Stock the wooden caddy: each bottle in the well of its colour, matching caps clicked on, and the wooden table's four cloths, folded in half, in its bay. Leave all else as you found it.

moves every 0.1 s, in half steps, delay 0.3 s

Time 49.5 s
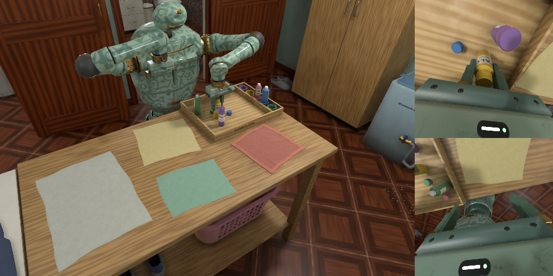C540 R450648520500600500415500447110e385608490 L513681528500600500415500447035e560616582

L520480536
L527490541
L535492545
L540492550
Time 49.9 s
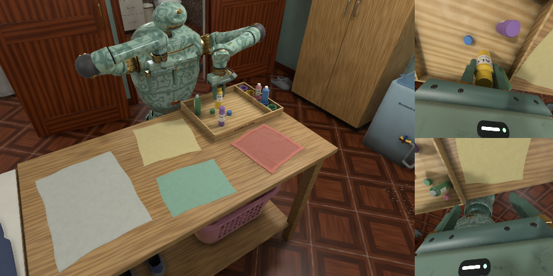C540 R450648520501600500415500447110e385608490 L514669534500600500415500447035e562608589

L547492554
L550494557
L554494560
L554496558
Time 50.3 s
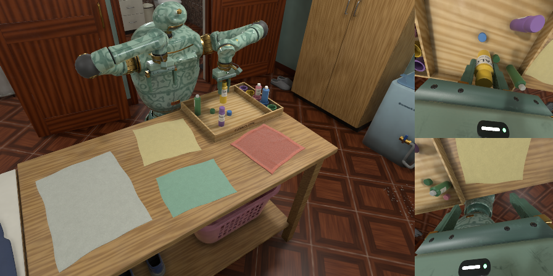C540 R450648520501600500415500447110e385608490 L522668543500600500415500447035e567608600

L557496556
L557496554
L555496554
L552498549
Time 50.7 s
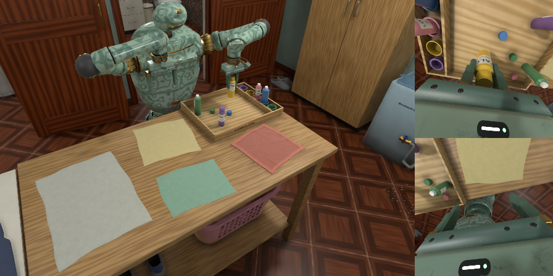C540 R450648520501600500415500447110e385608490 L533667556499600500415499447035e573611616

L549500544
L550504542
L548508540
L549514538
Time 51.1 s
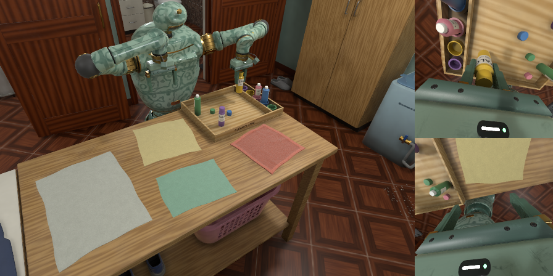C540 R450648520501600500415500447110e385608490 L544666567499600500415499447035e575617632

L547518536
L538516530
L528512523
L516506512500500498500
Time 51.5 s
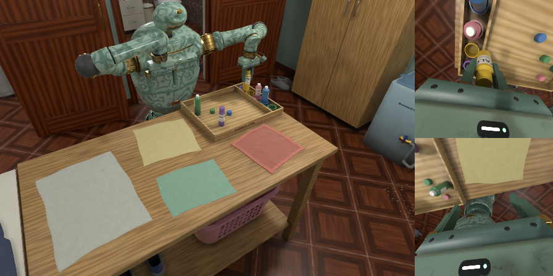C540 R450648520501600500415500447110e385608490 L555668575499600500415499447035e575623644

hold
hold
hold
hold
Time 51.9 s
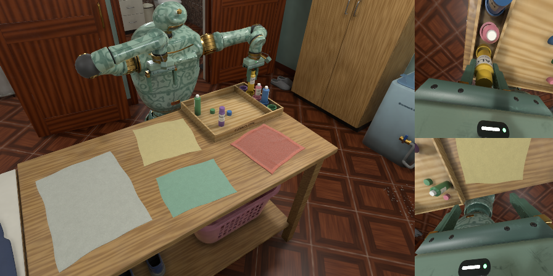C540 R450648520501600500415500447110e385608490 L561671580500600500415500447035e574628650

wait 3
L498502501
L498508501
L500514500
L500518500
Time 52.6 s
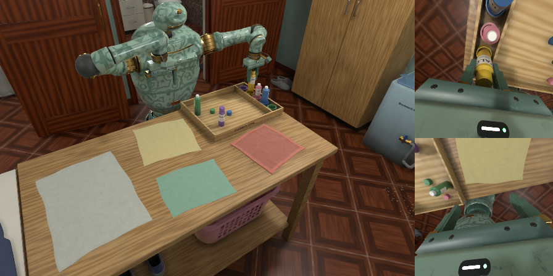C540 R450648520501600500415500447110e385608490 L561671580500600500415500447035e574628650

L498520501
L500520502
L500522502
L498522500
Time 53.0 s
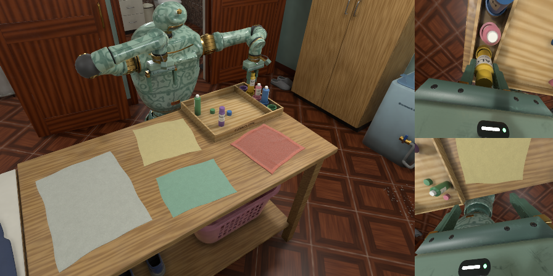C540 R450648520501600500415500447110e385608490 L561674580500600500415500447035e574629650

L498520500
L500518502
L500514502
L500510500
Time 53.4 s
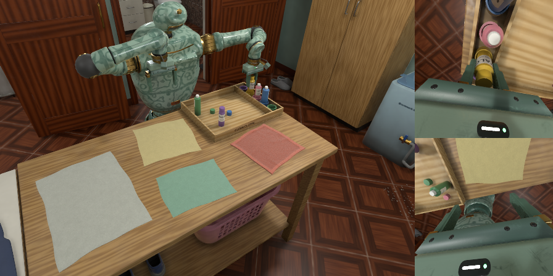C540 R450648520501600500415500447110e385608490 L561679580500600500415500447035e574630651

hold
hold
hold
L500498502500500500521
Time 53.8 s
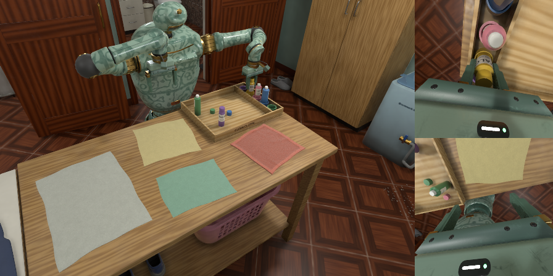C540 R450648520501600500415500447110e385608490 L561682580500600500415500447035e574631651

hold
hold
hold
hold
hold
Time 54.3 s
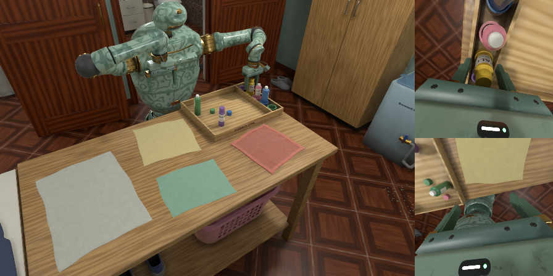C540 R450648520501600500415500447110e385608490 L561682580500600500415500447056e574631651

hold
L498496500
L498478500
L498456500
L498438501
L498430501
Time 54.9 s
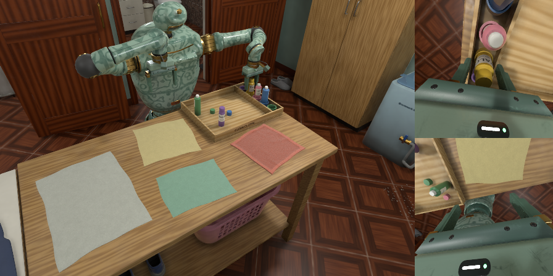C540 R450648520501600500415500447110e385608490 L561682580500600500415500447056e574631651

L498440500
L497454497
L493474494
L488488489
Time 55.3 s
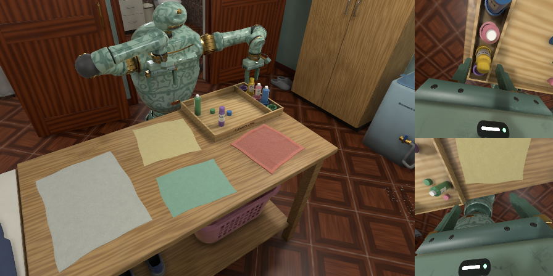C540 R450648520501600500415500447110e385608490 L561670580500600500415500447056e574628650

L483494477
L477496468
L470496460
L466496453
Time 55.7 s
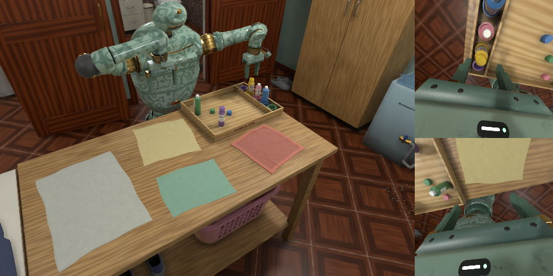C540 R450648520500600500415500447110e385608490 L559664578500600500415500447056e574625647

L461496446
L456496440
L453496436
L452496431
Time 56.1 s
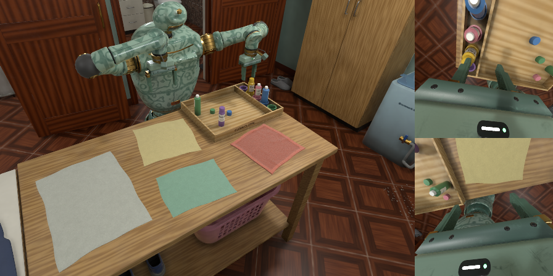C540 R450648520500600500415500447110e385608490 L554663570500600501415500447056e575620638

L451498429
L451498429
L451498429
L452498431
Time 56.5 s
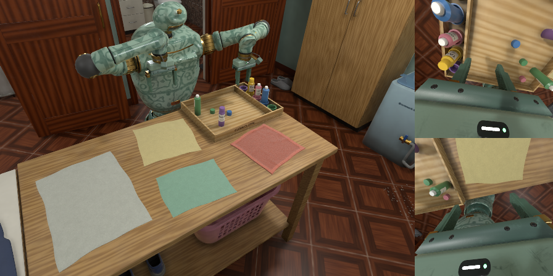C540 R450648520500600499415500447110e385608490 L544662556500600501415501447056e574614621

L454498432
L456498434
L461498439
L466498445
